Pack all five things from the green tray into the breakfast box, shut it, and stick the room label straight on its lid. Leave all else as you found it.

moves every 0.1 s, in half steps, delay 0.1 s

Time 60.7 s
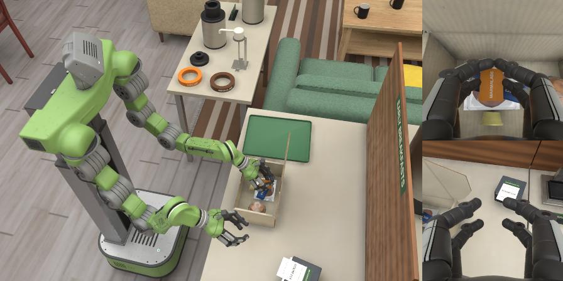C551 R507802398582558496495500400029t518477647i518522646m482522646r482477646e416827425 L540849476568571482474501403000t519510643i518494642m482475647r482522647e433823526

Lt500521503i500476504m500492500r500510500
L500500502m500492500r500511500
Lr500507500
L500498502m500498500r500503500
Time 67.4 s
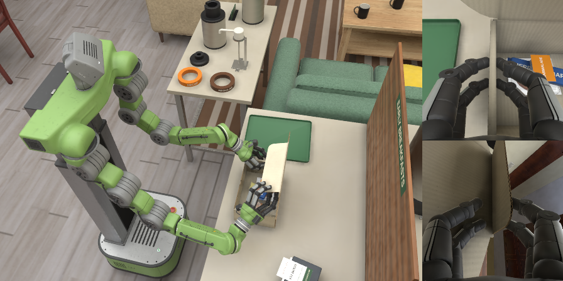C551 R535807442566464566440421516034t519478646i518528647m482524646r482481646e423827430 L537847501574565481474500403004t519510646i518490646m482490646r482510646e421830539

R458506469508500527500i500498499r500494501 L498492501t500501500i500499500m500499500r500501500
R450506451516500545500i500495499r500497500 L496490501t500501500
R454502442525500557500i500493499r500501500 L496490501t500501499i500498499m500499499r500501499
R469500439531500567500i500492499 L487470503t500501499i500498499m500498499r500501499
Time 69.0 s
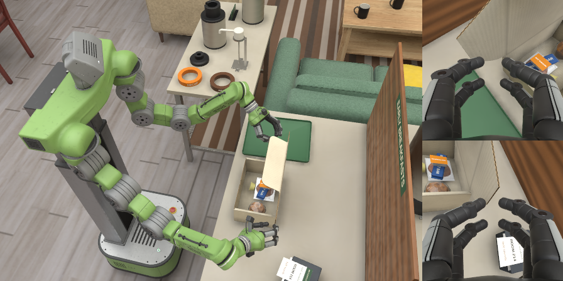C551 R533816404563556555578463449019t519482646i518517646m482517646r482483646e432807412 L550818517556561444422516440024t519520647i518480647m482480646r482520647e444817548

L570490535511568486500
R498498500500500502500r500499500 L557494522511566486500
L544494515511556486500
L527494508509538490500
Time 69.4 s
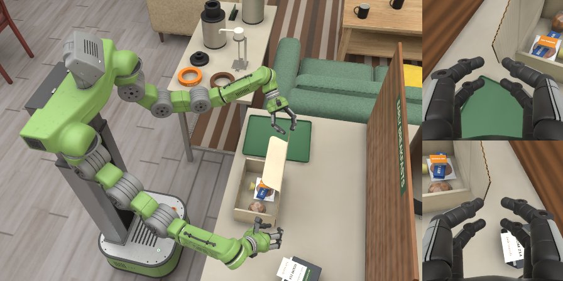C551 R534817403558561554579471446023t519480647i518520647m482520647r482481647e436800410 L564816523532562429406527481024t519520647i518480647m482480646r482520647e467797557

R496498501 L509496504505518495500
hold
L496498499
hold
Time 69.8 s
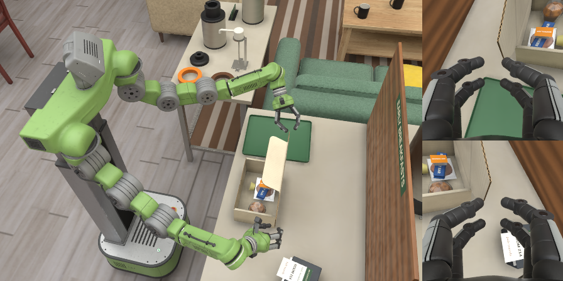C551 R534817403558561554579471446023t519480647i518520647m482520647r482480647e436800410 L566816525525564427405530494024t519520647i518480647m482480646r482520647e475786559

hold
hold
R496496499 L497498497
R496496499
hold
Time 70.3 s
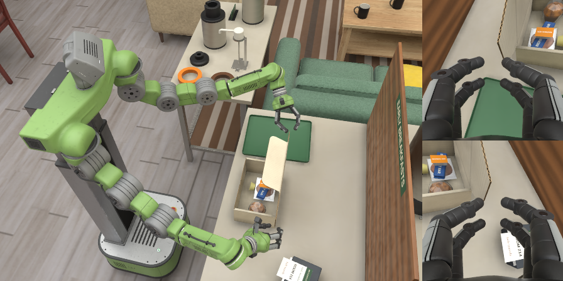C551 R534816403558561554579471446023t519480647i518520647m482520647r482480647e436800410 L566816524525564427405530494024t519520647i518480647m482480646r482520647e475786559

hold
L490498481500502502500
R499500506 L485498459
R504506528501498502500 L481498440501504504500
R510514554501496504500t500503500i500497500m500497500r500503500 L479498433503504505500t500497500i500503500m500502500r500497500
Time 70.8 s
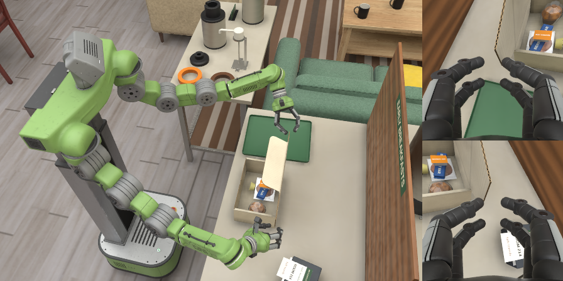C551 R534817403558561554579471446023t519480647i518520647m482520647r482480647e436800411 L565816519524564427405529495024t519520647i518480647m482480646r482520647e474788555

R515518567501496504500t500505500i500494500m500494500r500505500 L481498440501504504500t500495500i500505500m500505500r500494500
R515518565501496504500t500505500r500505500 L483500453501504502500i500505500
R508512545501496504500t500505500i500494500m500494500r500506500 L488498472t500495500i500505500m500505500r500494500
R501504521t500505500i500494500m500494500r500506500 L493498488t500495500i500505500m500505500r500494500
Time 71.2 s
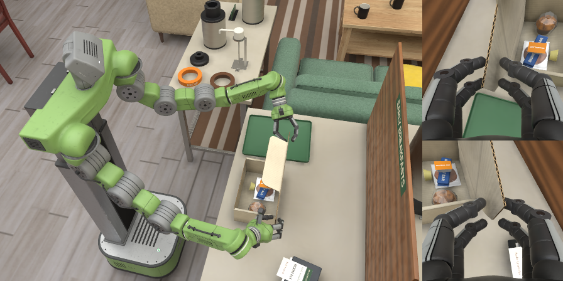C551 R537820414555562556582474448015t519485647i518516647m482515647r482484647e438802416 L562816508520565427404527498016t519516646i518484647m482483646r482516647e473789551

Rt500505500i500494500m500494500r500506500 Lt500495500i500505500m500505500r500494500
Rt500505500i500494500m500494500r500506500 Lt500495500i500506500m500505500r500494500
Rt500505500i500494500m500494500r500506500 Lt500495500i500506500m500505500r500494500
Rt500505500i500497499m500494499r500506499 Lt500495500i500506500m500505500r500494500
